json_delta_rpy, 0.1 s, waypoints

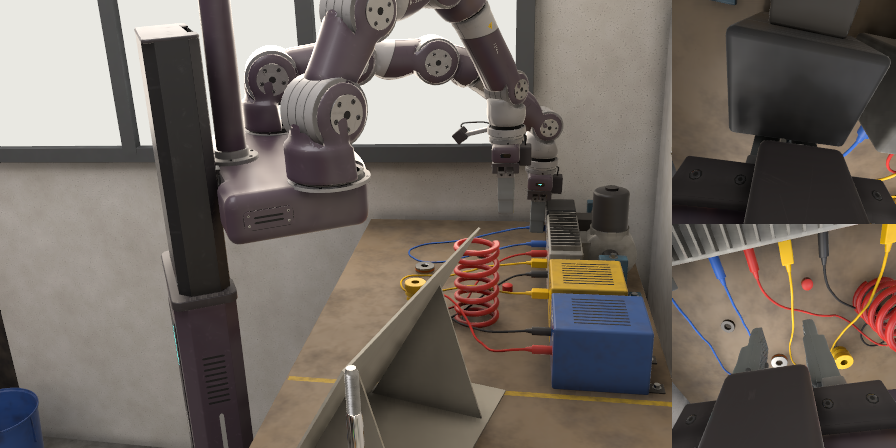R 449 -31 948, 1 0 -100, -50 -87 0, 38. L 588 90 837, -4 2 -100, -50 -87 0, 12. Base. Camera -234 -1297 1450, 24 91 -35, 96 -28 -7

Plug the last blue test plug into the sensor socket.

{"right": {"position": {"x": 1.6, "y": -1.6, "z": -1.0}, "rotation": {"roll": 0.2, "pitch": -0.1, "yaw": -0.1}}, "left": {"position": {"x": 6.8, "y": -3.5, "z": -0.5}, "rotation": {"roll": -0.4, "pitch": -1.0, "yaw": -0.1}, "grip": 0.00}, "base": {"forward": 0.1, "left": -0.3, "turn_left": -0.1}}
